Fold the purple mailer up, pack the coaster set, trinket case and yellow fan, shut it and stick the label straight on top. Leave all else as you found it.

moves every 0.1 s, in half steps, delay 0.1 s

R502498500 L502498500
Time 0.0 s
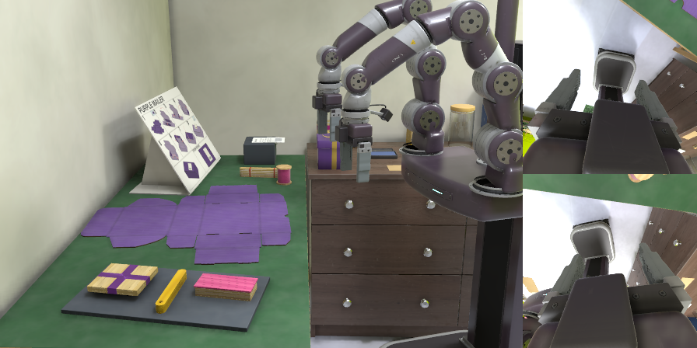C517 R549600674500600500476500597094e609509682 L554604592499600500477500597094e616514592

R502494500 L502494500
R502484500e500486500 L502486500e500486500
R502470500e500470500 L502472500e500470500
R502458500e500460500 L502458500e500460500
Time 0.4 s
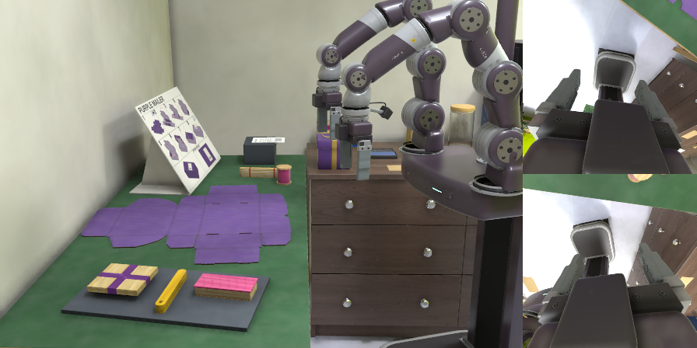C517 R549597674500600500476500597094e609506682 L554601592499600500477500597094e616511592

R502450500e504458500 L502448500e504456500
R502448500e504456500 L502448500e504456500
R502450498e500454500 L502452500e502454500
R502452498e500454500 L502452500e500454500
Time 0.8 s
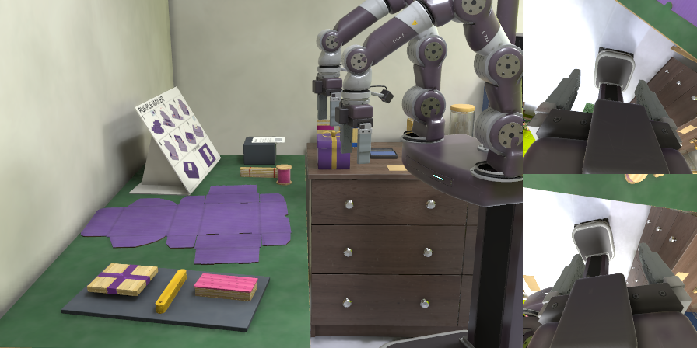C517 R549586674500600500477500597094e610497682 L554590592499600500477500597094e616501592

R500450500e500452500 L502450500e500450500
R502456500e498456500 L502454500e500454500
R502458500e500458500 L502458500e500458500
R502458500e500460500 L502458498e500460500
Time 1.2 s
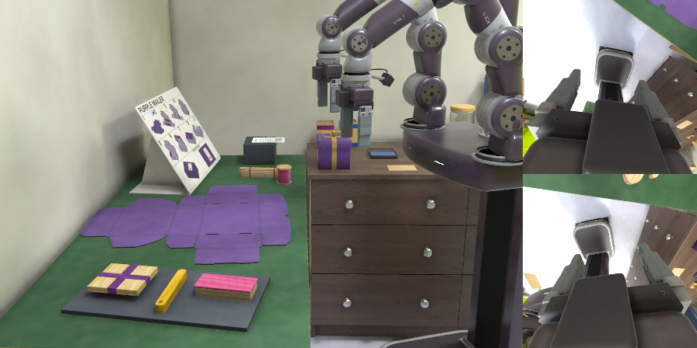C517 R549577674500600500476500597094e609487682 L554581592499600500477500597094e616492592

R502458500e500458500 L502456498e500460500
R502454500e500456500 L502456500e500456500
R502458500e500458500 L502458500e498458500
R502464500e498460500 L502464500e498460500
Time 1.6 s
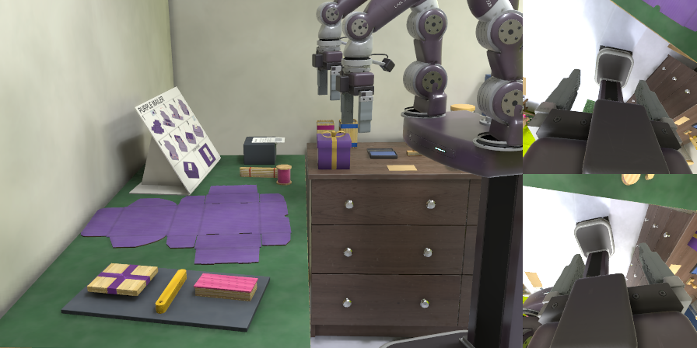C517 R549569674500600500476500597094e609480682 L554573592499600500477500597094e616485592

R502478500e496470500 L502480500e496472500
hold
hold
hold
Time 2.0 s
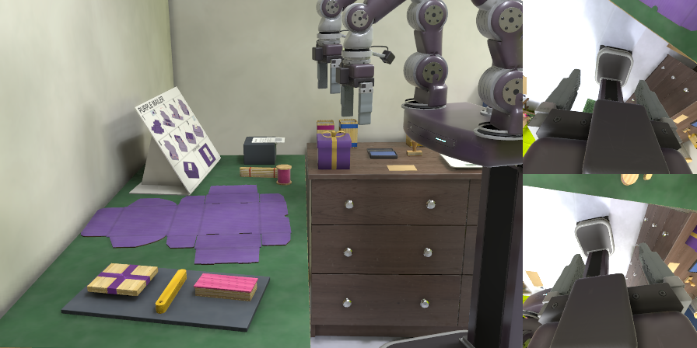C517 R549566674500600500477500597094e609474682 L554570592499600500477500597094e615479592

hold
hold
B502501499
B509505493
B520512484
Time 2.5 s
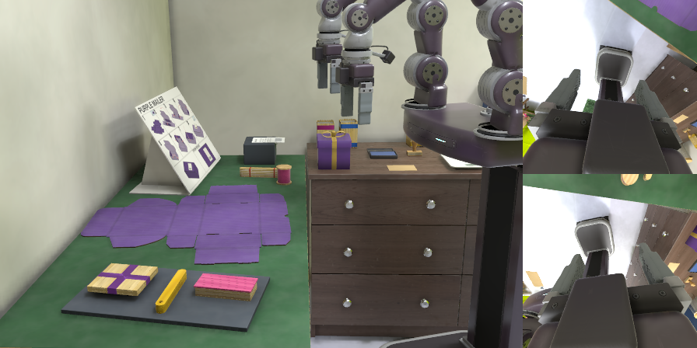C517 R549565674500600499477500597094e608474681 L553569592499600500477500597094e614479591

R497500494 B531519474
B542525466
B550529460
B553531458
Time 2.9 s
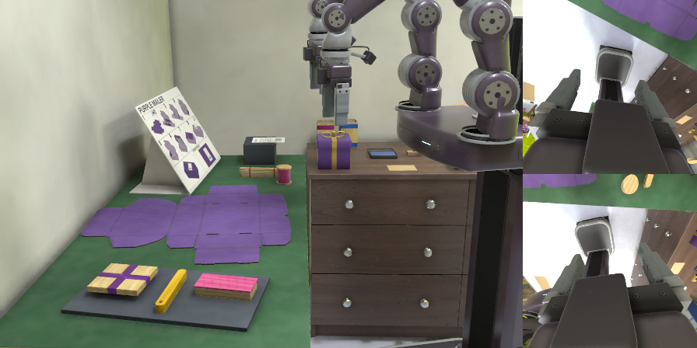C517 R540565670500600500485500599094e601474674 L539569588499600500485500599094e602479584

B555532456
B553531457
B549528461
L504496502 B542524466
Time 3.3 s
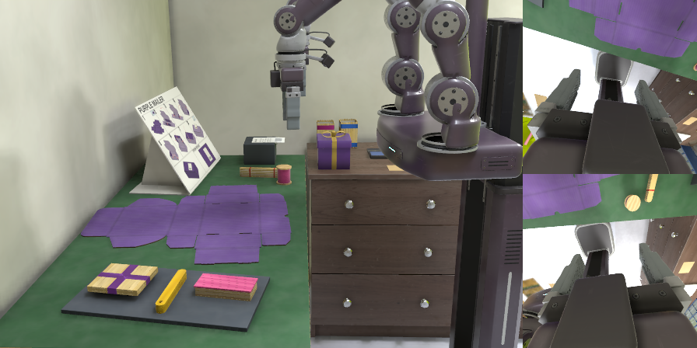C517 R525565666500600500497500600094e587474662 L513569584499600500498500600094e576479573

B531518475
B519512484
hold
hold
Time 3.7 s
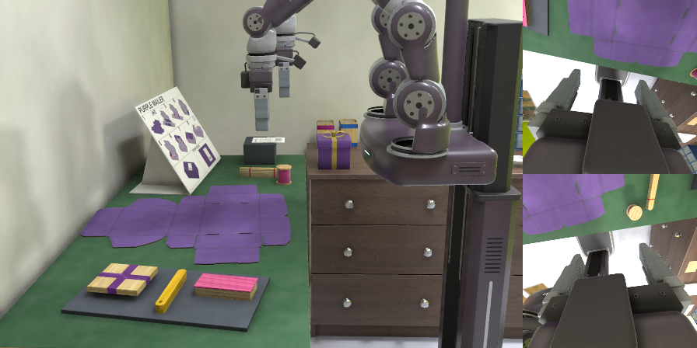C517 R517565664500600500504500600094e577474655 L499569584500600500504500600094e559479567

hold
hold
hold
hold
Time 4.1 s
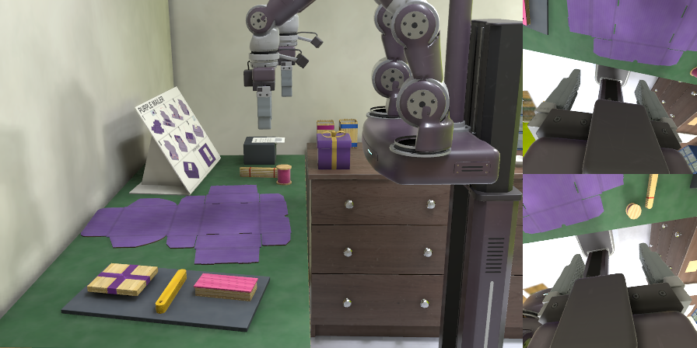C517 R518565665500600500504500600094e577474656 L500569584499600500504500600094e559479567

hold
hold
hold
hold
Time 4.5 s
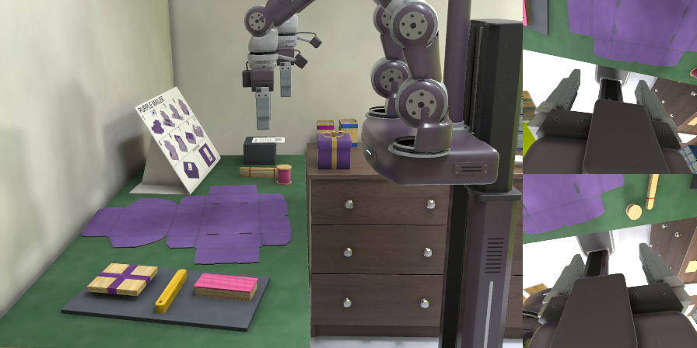C517 R518565664500600500504500600094e577474656 L500569584499600500504500600094e559479567

R496504499 L496504499500500500494
R468528491498500502500 L475532494502500502500
R439556486 L451562488503498504494
R422572483496498503500 L437580486503498504500
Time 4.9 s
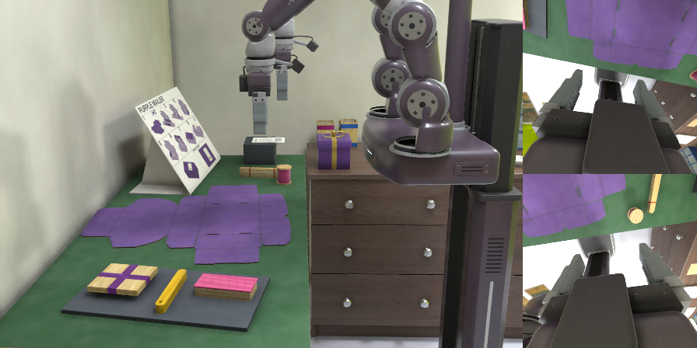C517 R511571663499600499504501600094e568476656 L495576583498600501504499600082e552482568

R418576482497498505500 L433582487505498505494
R422574483497498507500 L435582487505498505500
R424572481497498507500 L438580484503498506494
R424572481497498507500 L438580484503498508500
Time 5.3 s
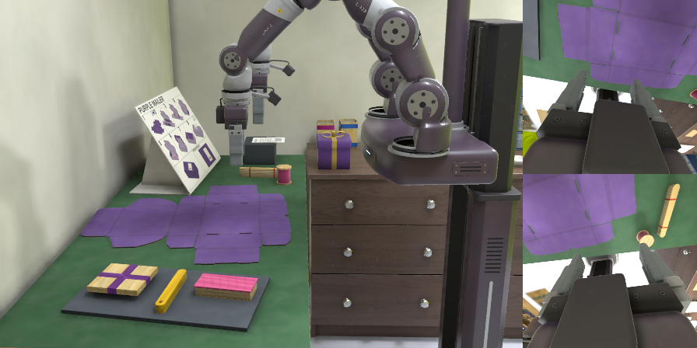C517 R494587660497600497502503600094e548485657 L481593581497600504502496600070e536493569

R422574483497500507500 L437580486505498507494
R422574483497500507500 L435582487505498505500
R422574481495498505500 L433580487503498506496
R422572481495498505500 L433578487503498506500
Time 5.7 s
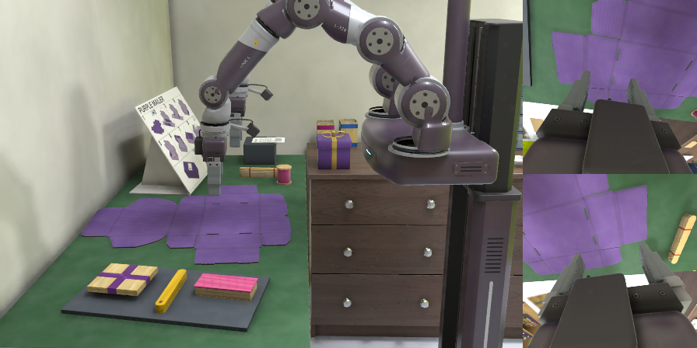C517 R477603656495600494501506600094e531499657 L467611578494600507501493600060e522507568

R422572483497500507500 L429574490503498506500
R420572485499500506500 L426572494
R419572490499498506500 L426562496
R418570494 L453538498
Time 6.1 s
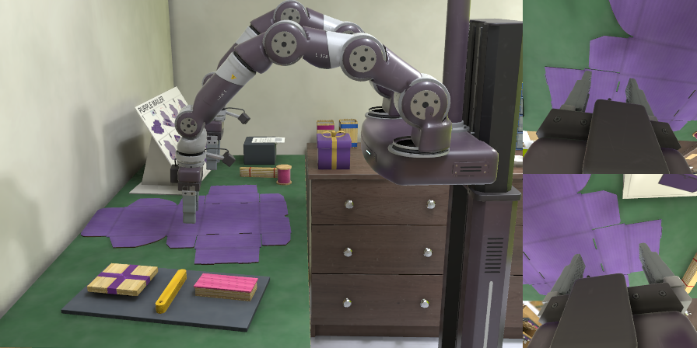C517 R460618654493599493501507600094e518517656 L451625577493599508500492600060e511527567

R424562497 L484512499
R455538498 L500498500
hold
R500498500
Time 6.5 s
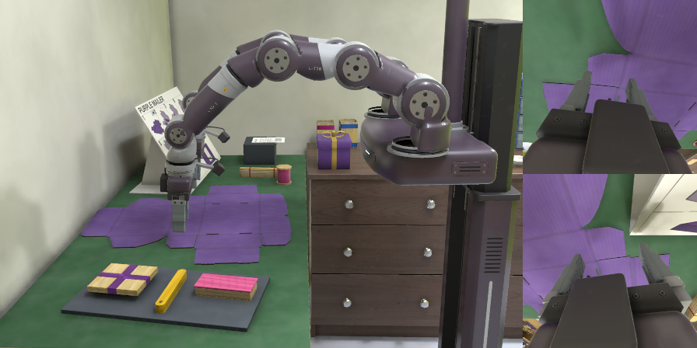C517 R449627653492599493500507600094e512531656 L449627577492599508500492600060e510529567

hold
hold
hold
hold
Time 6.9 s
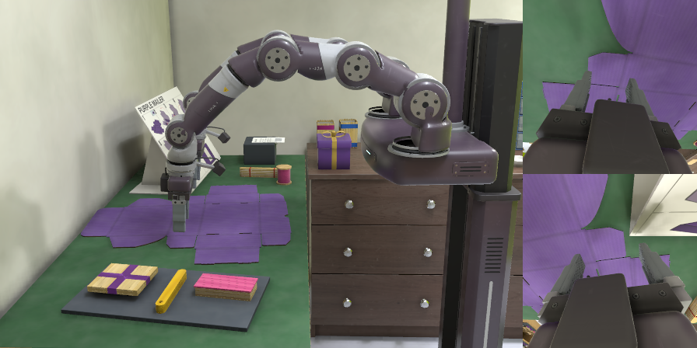C517 R449627653491599493500507600094e512531656 L449627577492599508500492600060e510529567

L502496500
hold
hold
hold
R510516490 L510512488
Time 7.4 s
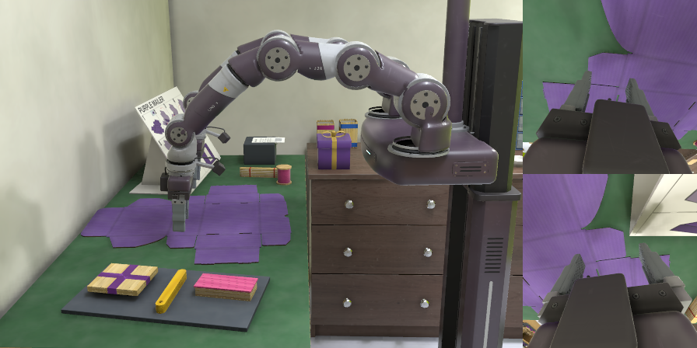C517 R449627653491599493500507600094e512531656 L449627577492599508500492600060e510529567

R517532481498498500500 L517526479
R517534481 L517530481
R510528488 L510524488
R505522495 L505518495
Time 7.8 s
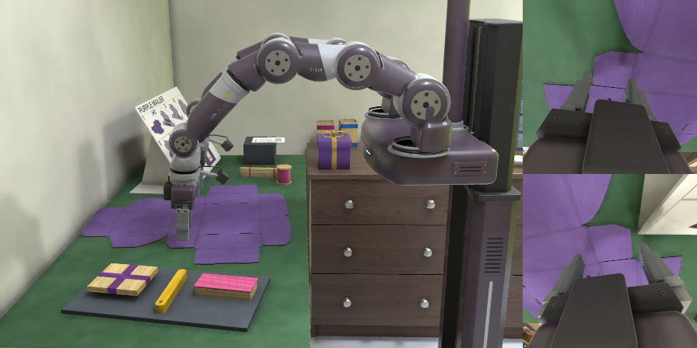C517 R451633650491599492499508600094e512533655 L451632574492599508500492600060e510531565

R504516497 L502516500
R502512500 L502516500
R502512500 L502514500
R502508500 L502506500
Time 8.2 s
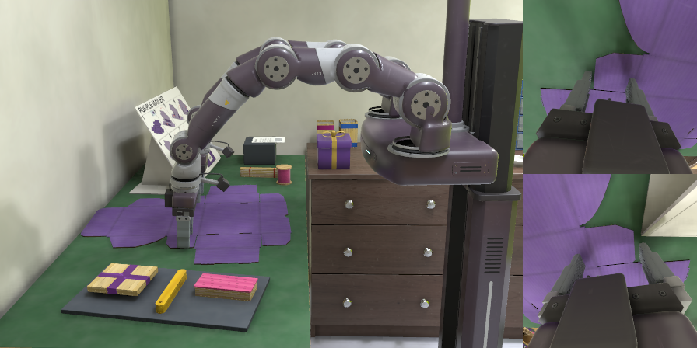C517 R452637650491599492499508600094e511536655 L451636573492599508500492600060e509533565

hold
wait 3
R504498499 L504498499
hold
hold
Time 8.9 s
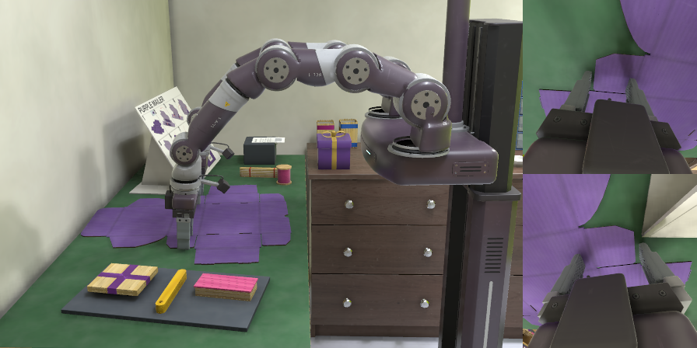C517 R452638650491599492499508600094e511537654 L451637573492599508500492600060e509534565

hold
R502500500 L502500500
R502502500 L502502500
L502502500
hold
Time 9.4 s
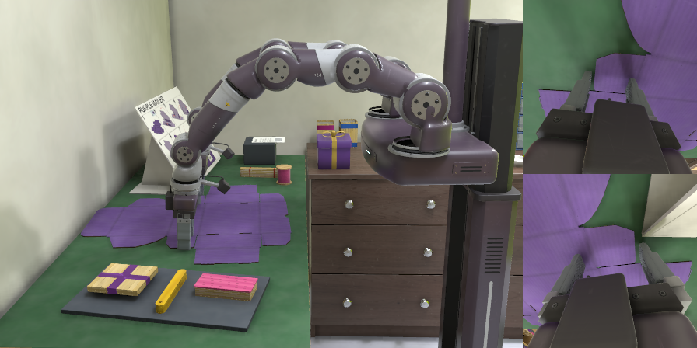C517 R452638650491599492499508600094e511537654 L452637573492599508500492600060e509534565

hold
L502502500
L502506500
L502508502
L502510502
hold
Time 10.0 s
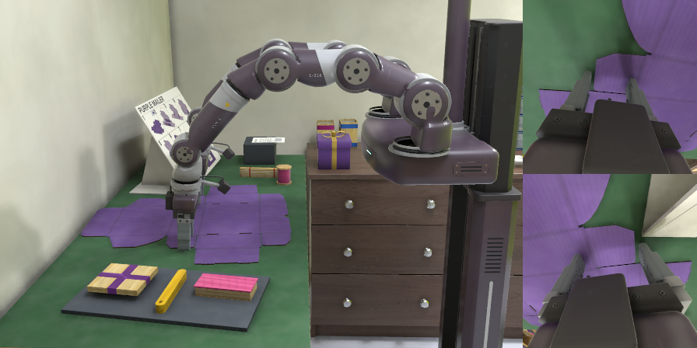C517 R452638650491599492499508600094e511537654 L452637573491599507500493600060e509535565

R502502500 L502510500
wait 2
R504498497 L501504504
R503496493 L501500508
R502496489500500500500 L502500512
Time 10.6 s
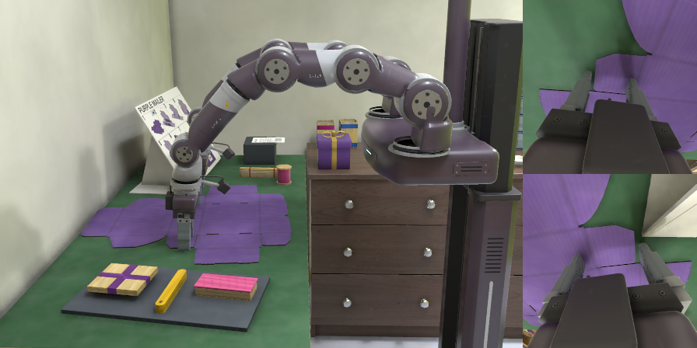C517 R452638649491599492499508600094e511537654 L451637573492599506500494600061e509535566

R502494489 L502500514
R503494493 L502496512
R501492494 L502492510
R501488494 L501488508
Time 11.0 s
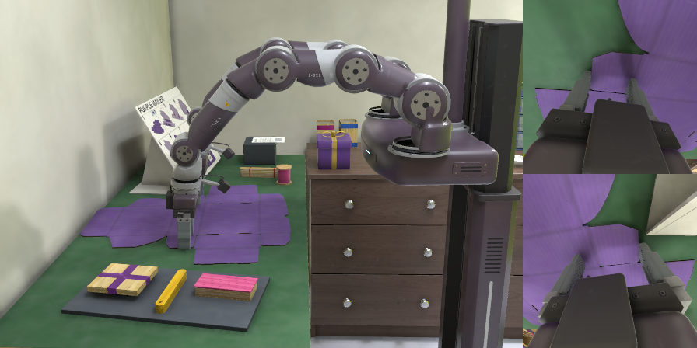C517 R452637648491599493499507600094e511536653 L451637575492599507500493600061e509534566

R503486491 L501486508
R503490493
L501494508
hold
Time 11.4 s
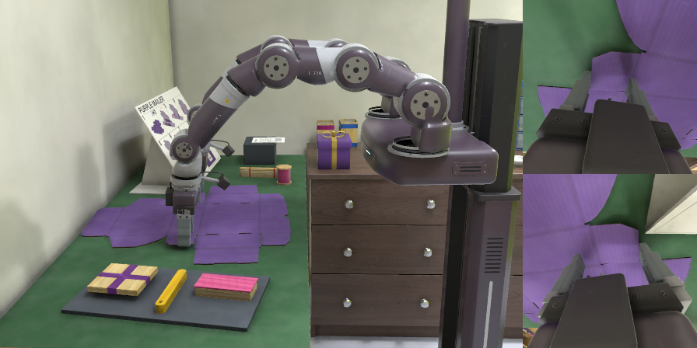C517 R452635648491599493499506600094e511534653 L451635575492599507500493600061e509533566

R501498494
R505498493 L503498506
R518498489 L515496504
R536498484498504500500 L530496499502502502500
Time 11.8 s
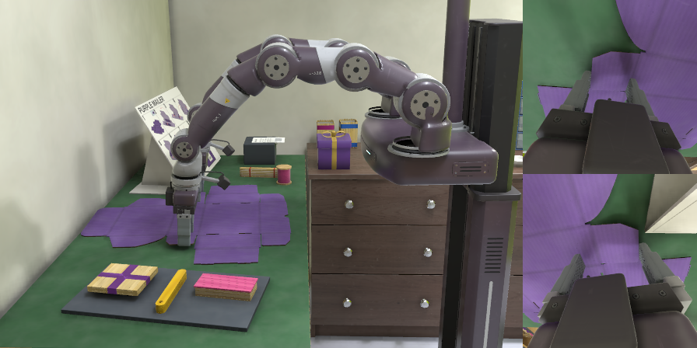C517 R452635648491599493499506600094e511534653 L452635575492599507500493600061e509533566

R545496480 L538496496502504502500
R547498480496504499500 L537498494
R547500480496504499500 L537498494504504499500
R547502480496504499500 L538500496
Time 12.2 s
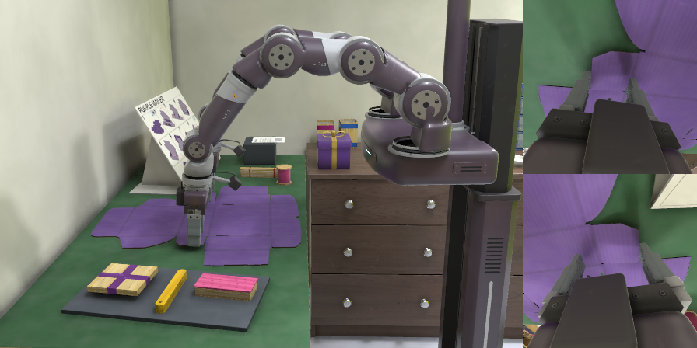C517 R462635645491599494502506600094e515526651 L459635572491599507503493600062e512527565

R547500480496504499500 L538500496502504500500
R544500482500504498500 L536498498
R530508487512504498500 L525498502
R513518492520502499500 L513500504504500497500
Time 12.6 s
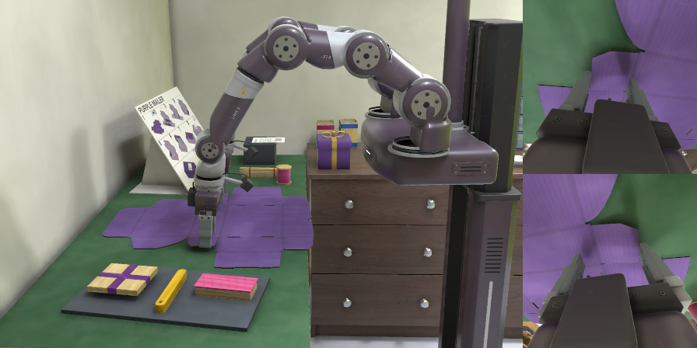C517 R470635643491600496504504600094e517522649 L465635570491599507505494600061e514523564

R501522492516502499500
R499520492 L501498508
L502486512
L501474516
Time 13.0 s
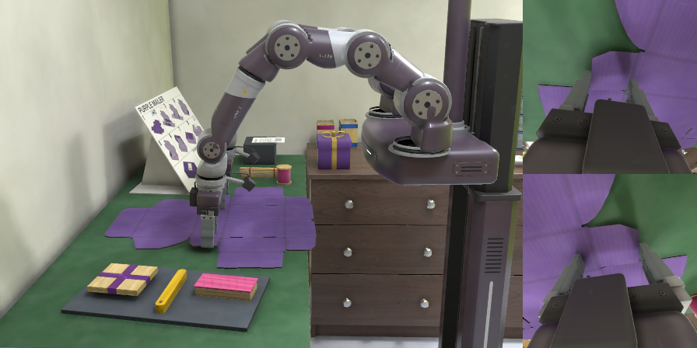C517 R470637643492599506504494600094e516524645 L466634570491599507505494600062e514523564

R501512494 L502466522
L501464530
L501462540508500501500
L503464552512500500500
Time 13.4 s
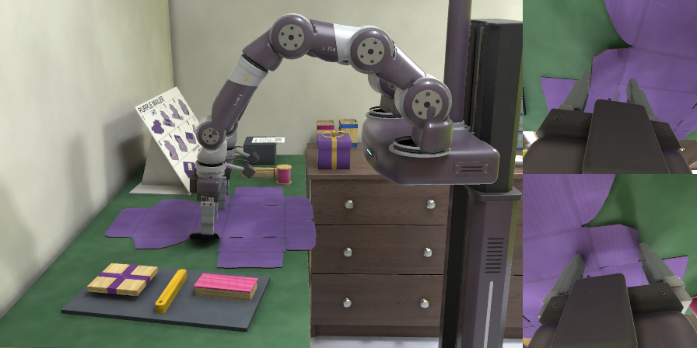C517 R470637643492600505504495600094e516525645 L466625575492599507506493600062e517517566

L503472566516500499500
L503486575520500499491
L505512574526500500500
L503540566528500499482
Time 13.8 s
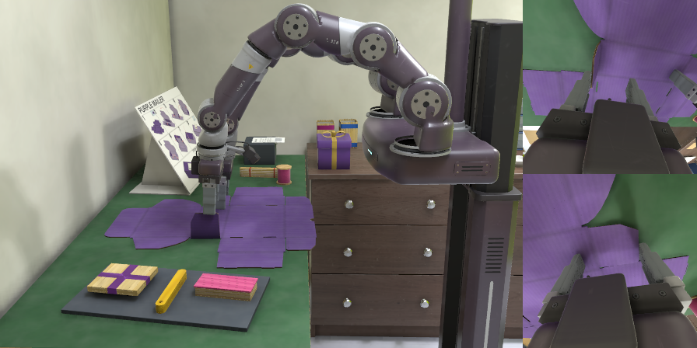C517 R470637643491600505504496600094e516525645 L467619588492598517505483598051e519514570

L504566544526500500500
L502574522524500498494
L500554510518500501500
L501540504513500502500
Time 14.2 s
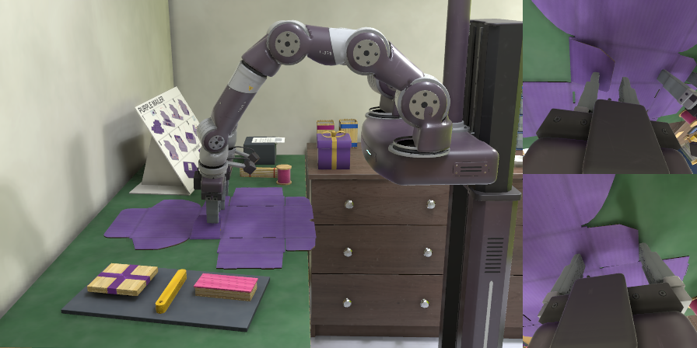C517 R470638642492600504504497600094e516525645 L467632595494595532505469595036e515524570

L502524502
L504502499502500500500
L524470496488502492500
L551442491475508484500
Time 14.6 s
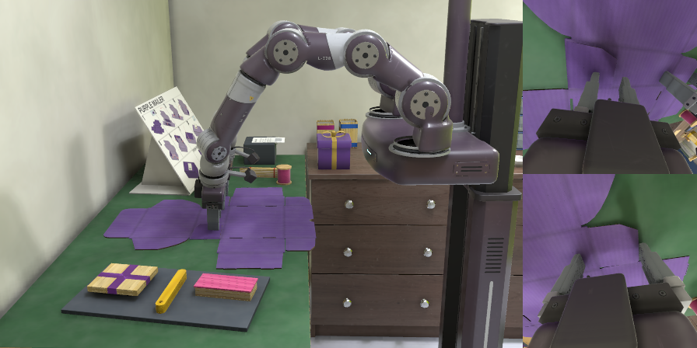C517 R470638642491600504504497600094e516525645 L468634595494594533505467594036e514526569

L573442487466526492500
L582468484465546500507
L555490487476558504500
L523504490487562504507
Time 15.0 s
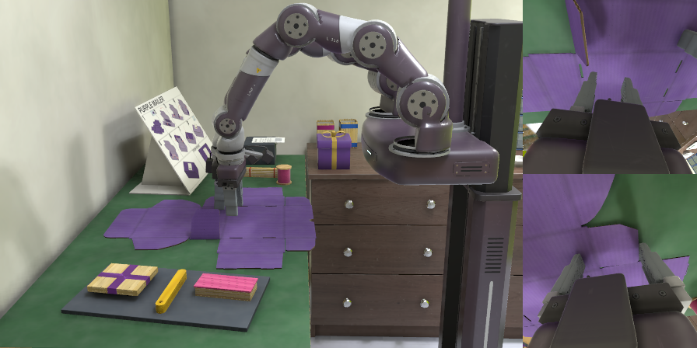C517 R470638642491600504504497600094e516525645 L483624592502599510532490594043e522512576

L505510493490562504500
L501510494492562503508
L501510494492562503500
L501510494493560505510
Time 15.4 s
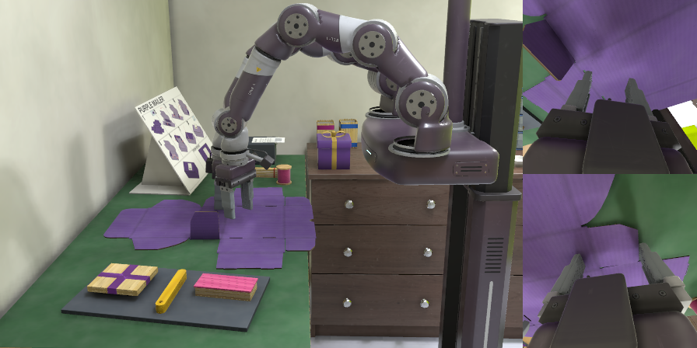C517 R470638642491600504504497600094e516525645 L483626591502600504566495575058e522513577

L499514496495562505500
L497516496498560502513
L495518497498560502500
L495520497500560502513
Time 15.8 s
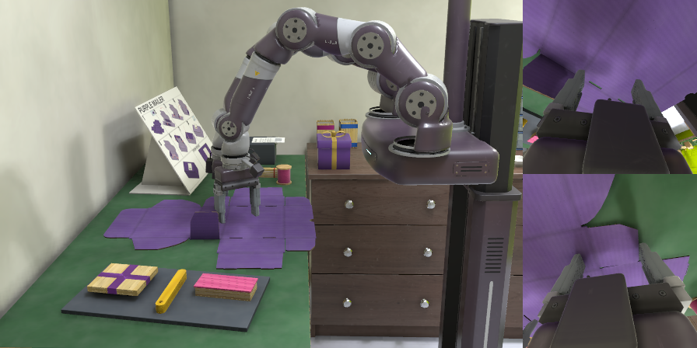C517 R470638642491600504504497600094e516525645 L483630590500600500592499539081e521515578

R504502499498500500500 L498522498500562500500
R504496501494500499500 L495520497500558500500
R503492508490500500500 L498520498500536500500
R502490512488500502500 L502520500
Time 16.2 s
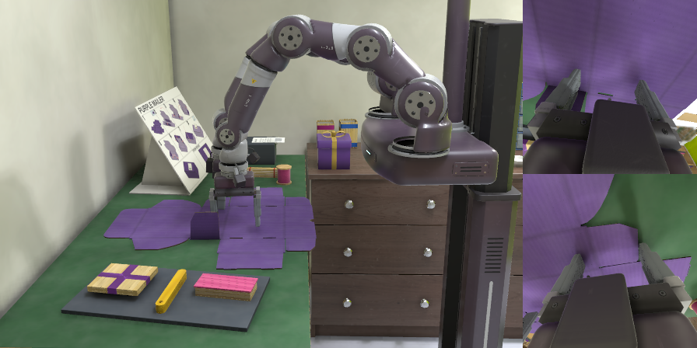C517 R470637642492600500504500600094e516524646 L481634590501600500600499497094e519519579

R502496510488500502500 L504518501500502502500
R501502504492500501500 L502514500
R500504502496500501500 L500510500
R502502498 L502510498
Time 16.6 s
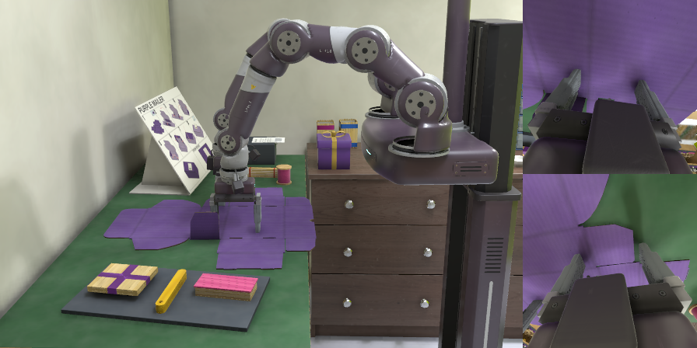C517 R470637644491599493504508600094e516524650 L481638590499600500600501494093e518522579

R500500490 L502512498
R499500484
R500498488
hold
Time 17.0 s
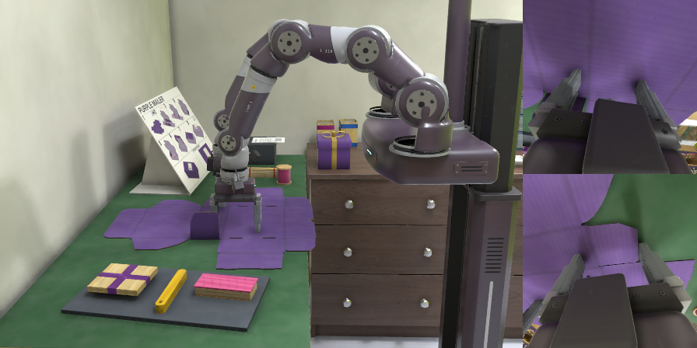C517 R470637642491599493504508600094e516524649 L481638590499600500600501494093e518522579

hold
hold
L502514500
R499500496 L502516500
L502518500
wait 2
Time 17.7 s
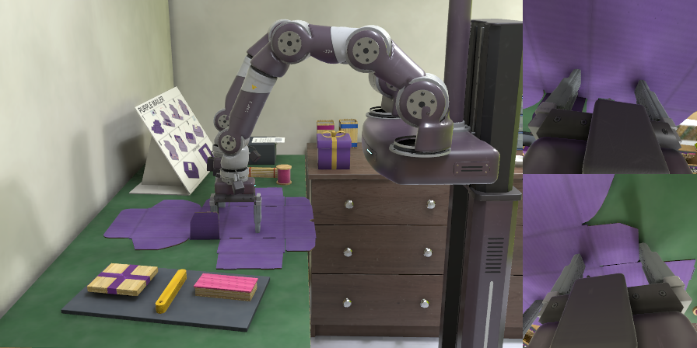C517 R470637642491599493504507600094e516524649 L481638590499600500600501494093e518522579

R501496496 L502520500
R501494494 L502522500
R501490494
R501484492
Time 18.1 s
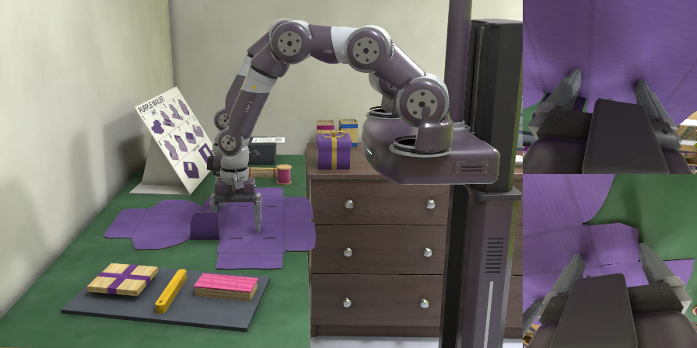C517 R470637642490599493504507600094e516524649 L481638590499600500600501494093e518522579

R500476490
R502468486498502498500
R501462480
R501462471
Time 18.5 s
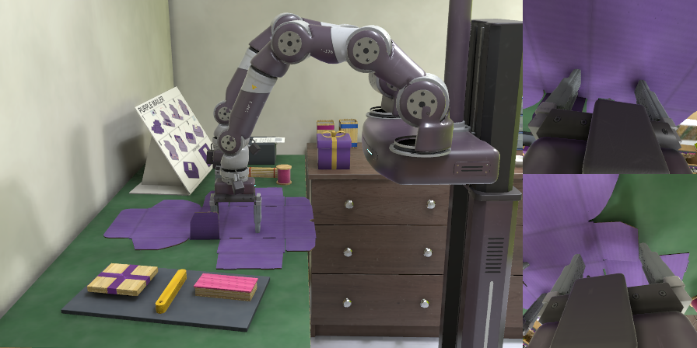C517 R470631641490599494504507600094e518520648 L481638590499600500600501494093e518522579

R499460462496502499500
R500462451492500499500
R499468437484500501500
R498478427480500499492
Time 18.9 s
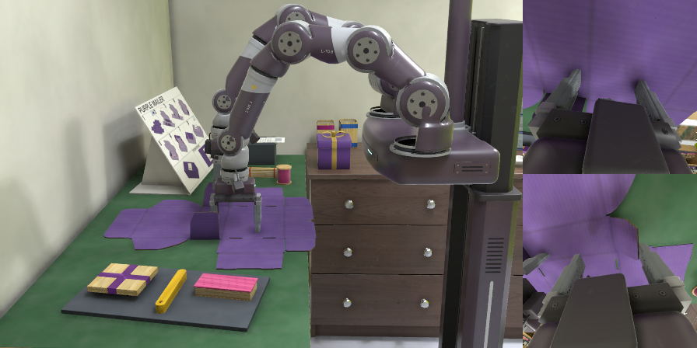C517 R470622633490599491504509599094e521514645 L481638590499600500600501494093e518523579

R498506427475500498500
R498532431474500500487 L502524500
R498558452474500500500
R500574474476500500496
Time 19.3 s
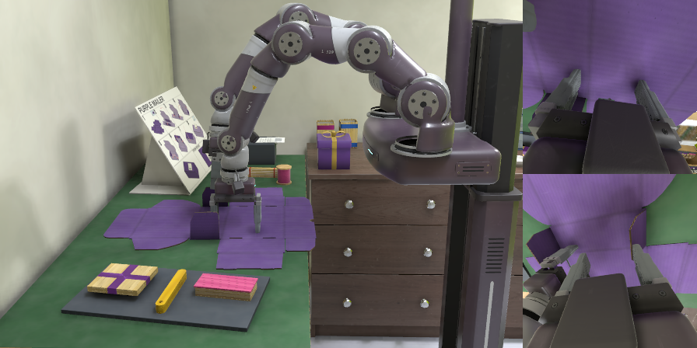C517 R470624618491597476505525597076e520517642 L481638590499600500600501494093e518523579

R494554489480500501500
R497542496488500502500
R498524498492500501500 L502522498
R502504502498500498500
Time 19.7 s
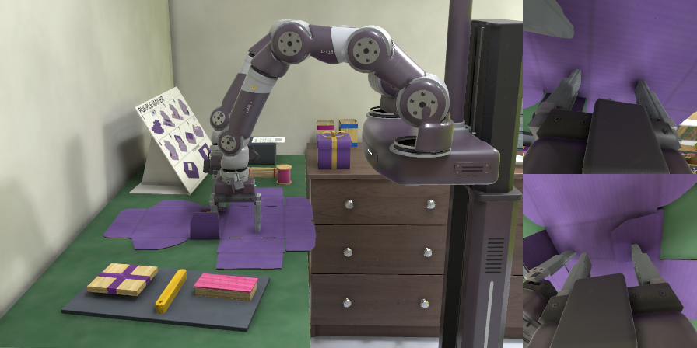C517 R470633617490594467505533594070e517524643 L481638590499600500600501494093e518523579

R527472518512496490500
R556448531528488483500
R579452525535472490500
R591474511534456496500
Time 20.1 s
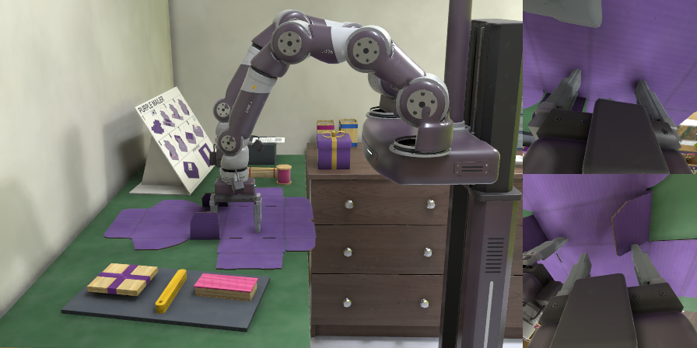C517 R477626621498597478501523597070e520518643 L481638590499600500600501494093e518522579

R587490497527442502500
R572500492517436503500
R563504489511432504500
R559506490511434504503 L502524500
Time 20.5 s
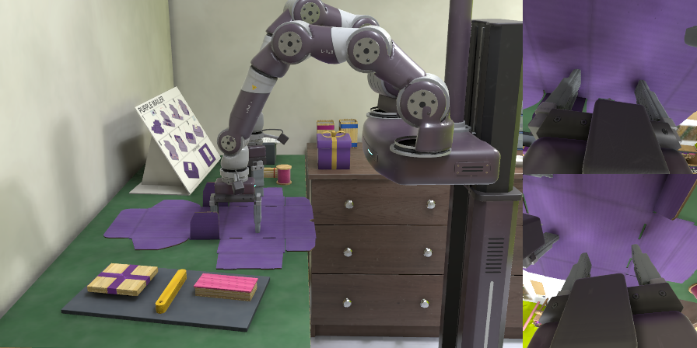C517 R496624620501600494454505589070e529508635 L481638590499600500600501494093e518523579

R559506490511434504500e521482470 Le496518503
R557508488509434505508
R556510486508434509500
R556514486508434511508
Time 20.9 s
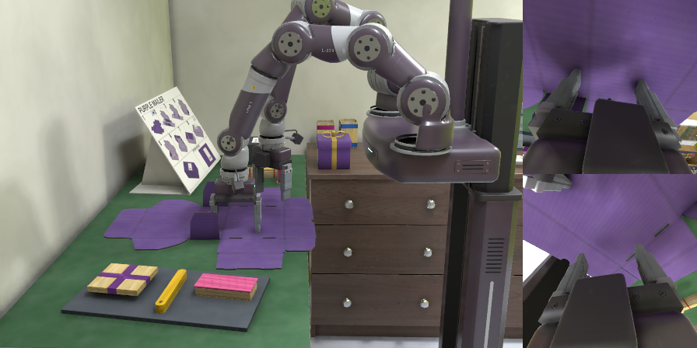C517 R508626618498600500421498561081e532505630 L481638590499600500600501494093e518523579

R556514484506436511500
R556516482506438511505
R548524486504446510500
R535534490503458508500
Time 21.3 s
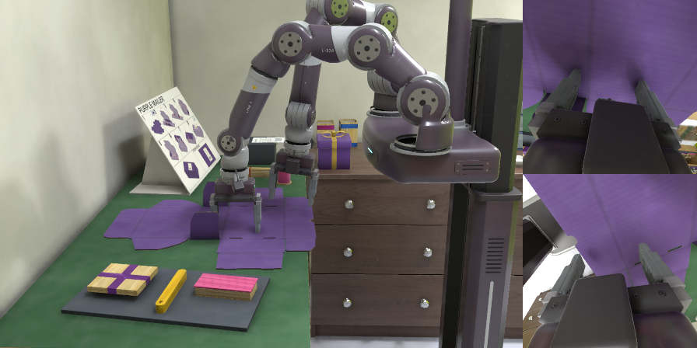C517 R520629614488599502403488520094e541505625 L481638590499600500600501494093e518523579

R522546496503476504500
R506548501
R500534502
hold
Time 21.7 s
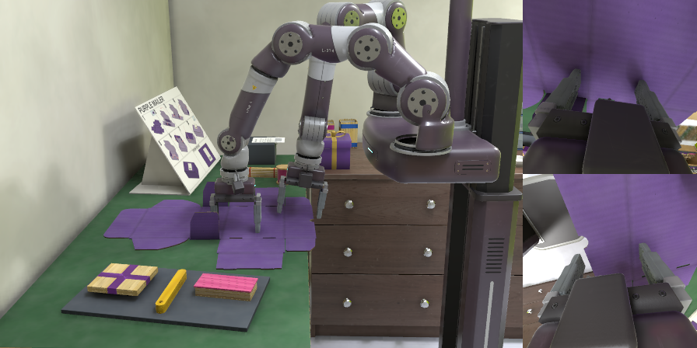C517 R524638613486599501401486505094e548514625 L481638590499600500600501494093e518523579

hold
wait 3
R496502501
R492502501
hold
